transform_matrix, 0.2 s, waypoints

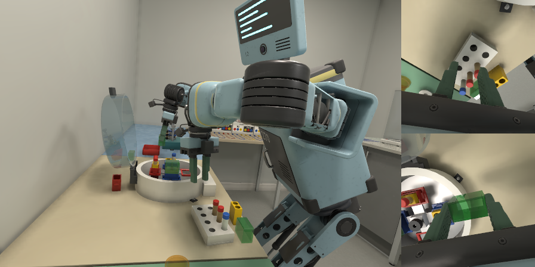R 563 -115 171, 19 3 -98, 16 -99 0, 51. L 388 227 132, -9 11 -99, -80 -60 0, 32. Base. Camera 415 819 366, -3 -99 -17, -99 1 10
right matrix: 0.968 0.161 0.192 0.563 0.159 -0.987 0.027 -0.115 0.194 0.004 -0.981 0.171; gripper: 0.051
left matrix: 0.591 -0.802 -0.088 0.388 -0.794 -0.597 0.113 0.227 -0.143 0.003 -0.990 0.132; gripper: 0.032
base: 0.000 0.000 0.000

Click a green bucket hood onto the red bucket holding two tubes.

right matrix: 0.968 0.162 0.193 0.561 0.160 -0.987 0.028 -0.055 0.195 0.004 -0.981 0.171; gripper: 0.045
left matrix: 0.673 -0.729 -0.127 0.348 -0.717 -0.685 0.133 0.274 -0.183 0.002 -0.983 0.122
